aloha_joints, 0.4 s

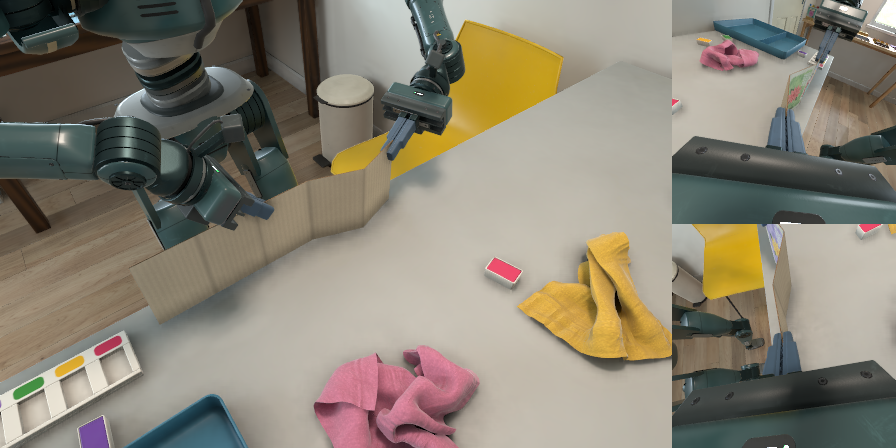R joints 85 58 -102 118 -77 42 -37, 398 -105 123, 5 63 -77, 100 -9 0, 1. L joints 29 62 -52 108 -49 37 -80, 423 134 113, 22 -92 -34, -97 -24 1, 1. Torso joints 444. Base. Camera 824 -323 554, -54 45 -71, 67 74 -4
[0.504, 1.083, -0.905, 1.879, -0.855, 0.653, -1.397, 0.00, 1.481, 1.015, -1.786, 2.052, -1.347, 0.733, -0.637, 0.01, 0.444, 0.000, 0.000, 0.000]

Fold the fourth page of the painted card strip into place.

[0.696, 0.864, -1.013, 1.723, -1.009, 0.683, -1.244, 0.00, 1.465, 0.984, -1.749, 1.984, -1.245, 0.806, -0.803, 0.00, 0.444, 0.000, 0.000, 0.000]
